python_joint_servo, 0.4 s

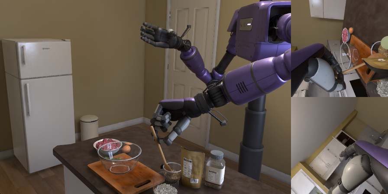R joints 19 22 -21 132 -136 29 -99, 650 -34 689, 10 98 15, 96 -13 24, 168, tips 26 -19 216, 37 182 218, 7 183 219, -22 184 213, -49 181 180. L joints -1 89 -38 127 -16 -36 39, 623 623 220, 56 49 -67, -67 74 -2, 0, tips 29 -66 196, 32 -94 198, 11 -78 115, -17 -74 103, -36 -67 95. Torso joints 776. Camera 583 1731 702, 8 -97 -25, -100 -9 2
right.servo_j([0.328, 0.392, -0.365, 2.298, -2.375, 0.514, -1.733])
right.gripper.move(0.168)
right.move_thumb(0.026, -0.019, 0.216)
right.move_index(0.037, 0.182, 0.218)
right.move_middle(0.007, 0.183, 0.219)
right.move_ring(-0.022, 0.184, 0.213)
right.move_little(-0.049, 0.181, 0.180)
left.servo_j([-0.026, 1.559, -0.664, 2.223, -0.275, -0.624, 0.689])
left.gripper.move(0.000)
left.move_thumb(0.029, -0.066, 0.196)
left.move_index(0.032, -0.094, 0.198)
left.move_middle(0.011, -0.078, 0.115)
left.move_ring(-0.017, -0.074, 0.103)
left.move_little(-0.036, -0.067, 0.095)
torso.move(0.776)

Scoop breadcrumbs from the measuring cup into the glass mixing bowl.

right.servo_j([0.328, 0.392, -0.365, 2.298, -2.375, 0.513, -1.733])
right.move_thumb(0.026, -0.018, 0.216)
left.servo_j([-0.040, 1.525, -0.666, 2.206, -0.289, -0.621, 0.677])
left.move_thumb(0.031, -0.081, 0.189)
left.move_index(0.034, -0.081, 0.191)
left.move_ring(-0.018, -0.074, 0.102)
left.move_little(-0.035, -0.067, 0.095)
